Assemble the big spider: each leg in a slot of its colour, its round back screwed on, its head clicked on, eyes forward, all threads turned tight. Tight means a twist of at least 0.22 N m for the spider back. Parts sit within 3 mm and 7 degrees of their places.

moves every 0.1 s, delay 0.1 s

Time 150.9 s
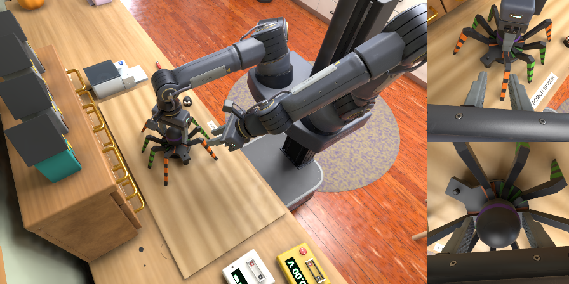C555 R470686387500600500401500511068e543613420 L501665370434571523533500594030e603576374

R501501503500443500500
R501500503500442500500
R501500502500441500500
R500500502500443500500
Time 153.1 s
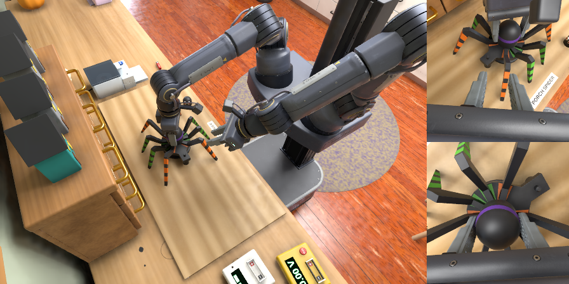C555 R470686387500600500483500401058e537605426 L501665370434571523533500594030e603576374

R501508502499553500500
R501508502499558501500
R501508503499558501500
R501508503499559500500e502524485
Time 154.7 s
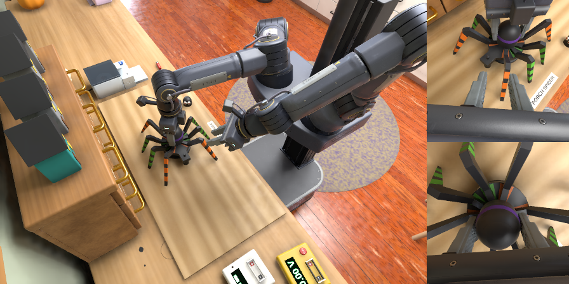C555 R470686387499600500543501590058e545622415 L501665370434571523533500594030e603576374

R503508502499558499500
R502508502499558500500
R502508501499559500500
R502508501499559500500
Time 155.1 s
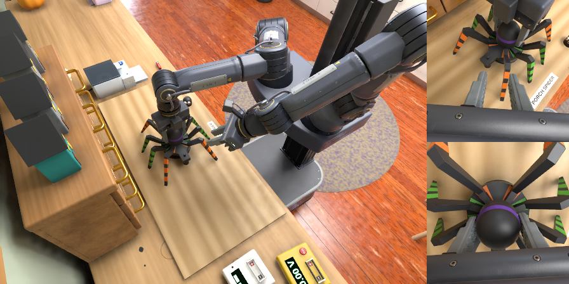C555 R470686387499600500592501539058e546624414 L501665370434571523533500594030e603576374

R502508501499560500500
R502508501499559500500e495518495
R502508501499556500500e495519495
R501508501500550500500
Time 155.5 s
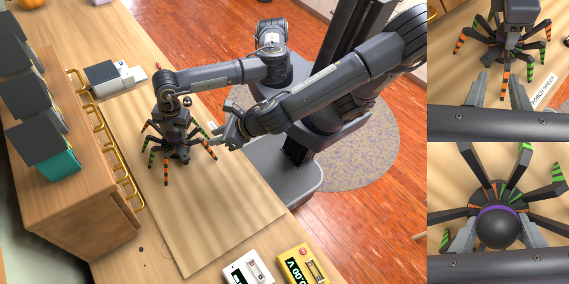C555 R470686387499600500590500457058e546628413 L501665370434571523533500594030e603576374

R501508501500539500500
R501508501500523500500
hold
hold
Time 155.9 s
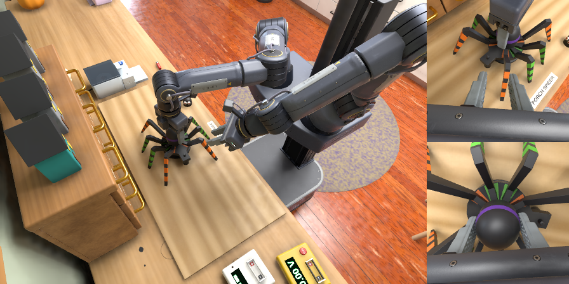C555 R470686387499600500569500428058e546629412 L501665370434571523533500594030e603576374

hold
R501508501500500500511
hold
hold
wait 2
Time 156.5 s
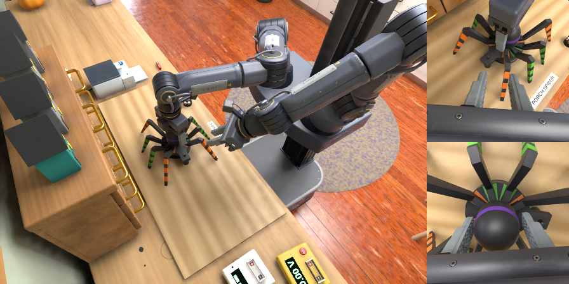C555 R470688387500600500569500428069e546630412 L501665369434571523533500595030e603576374

hold
R501499503499493500500
R501498503500480500500
R500497502500464500500
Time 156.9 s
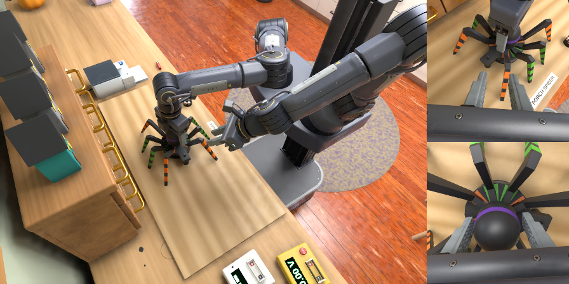C555 R470688387500600500578500437069e547629412 L501665370434571523533500594030e603576374

R500497502500451500500
R500497502500445500500
R501498502500443501500e494500501
R501498502500442501500
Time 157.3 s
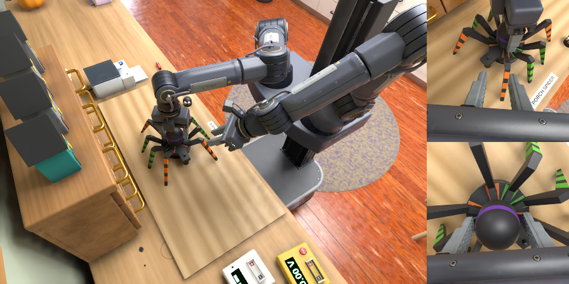C555 R470686387500600500600500508069e546626413 L501665370434571523533500594030e603576374

R501500502500442500500
R501500502500442500500
R500500502500441500500
R501500502500441500500e491502501
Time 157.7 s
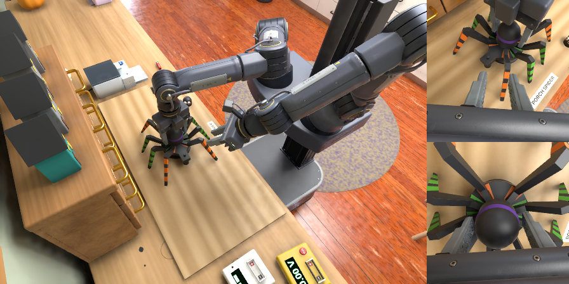C555 R470686387500600500560500580069e546622415 L501665370434571523533500594030e603576374

R501501502500442500500
R501501502500441501500
R500500502500442501500
R500500502500443500500
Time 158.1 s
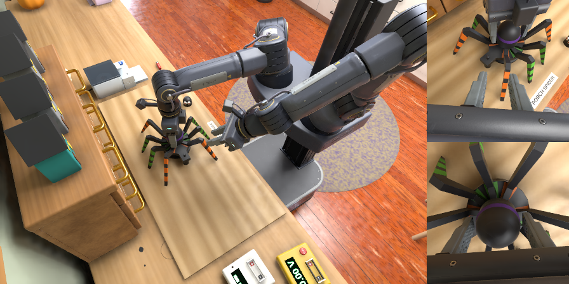C555 R470686387499600500470500595069e545619416 L501665370434571523533500594030e603576374

R501501502500442500500
R501501502500442500500
R501500502500441500500
R500500503500442500500e489501502
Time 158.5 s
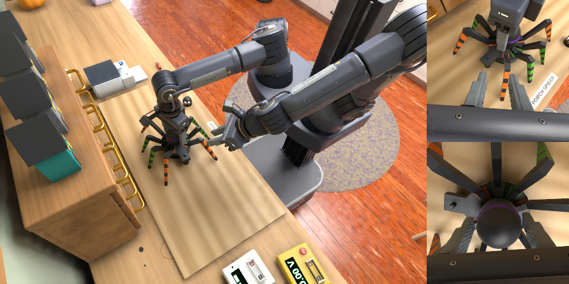C555 R470686387500600500409500541069e543614419 L501665370434571523533500594030e603576374

R500500503500442500500
R501501502500442500500
R501501502500441500500
R501500502500441500500
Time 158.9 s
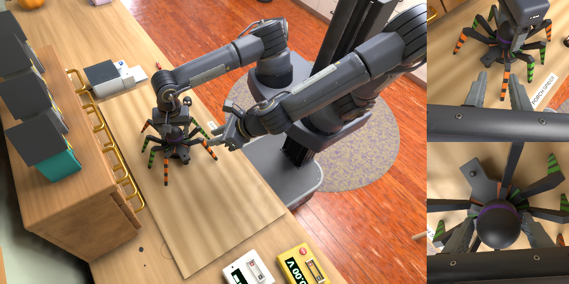C555 R470686387500600500405500469069e542610422 L501665370434571523533500594030e603576374

R500500502500442500500
R500500502500442500500
R500500502500443500500e488503503
R501500502500447500500
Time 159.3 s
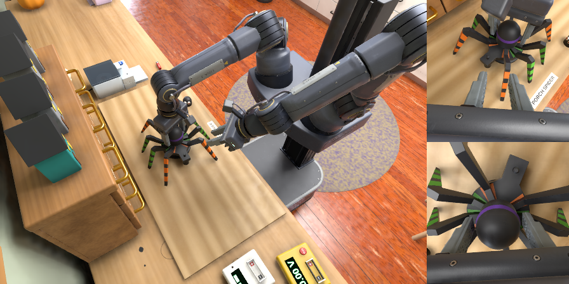C555 R470686387500600500468500405069e539606425 L501665370434571523533500594030e603576374

R501501502500456500500
R501501502500470500500
R501501502500486500500
R501500502
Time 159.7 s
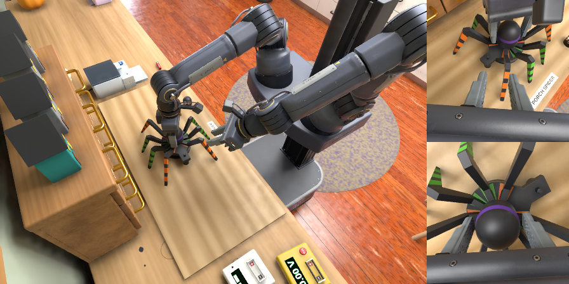C555 R470686387500600500504500400069e537604427 L501665370434571523533500594030e603576374

hold
hold
R501500502499501500460
R501500502499500500460
R500500502500500500460
